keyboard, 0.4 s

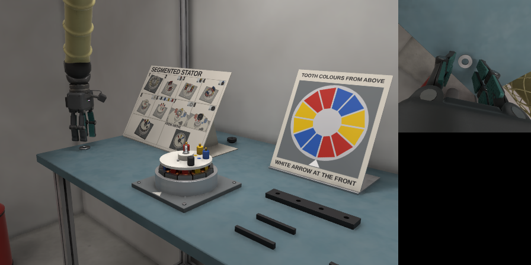R -397 316 1174, 0 100 0, -20 0 -98, 48. Base. Camera 368, 0 26 97, 100 0 0

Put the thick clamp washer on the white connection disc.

> a1 f17 s2
